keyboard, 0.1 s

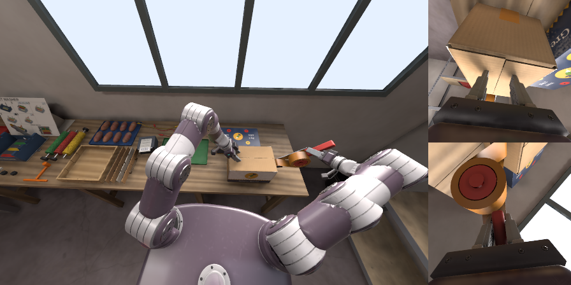R 533 659 438, -36 48 80, -78 -63 3, 26. L 139 723 449, 57 82 -1, 2 0 100, 47. Base. Head 8 53. Camera 905, 0 80 61, 100 0 0

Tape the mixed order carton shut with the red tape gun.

R> a6 f1 x26
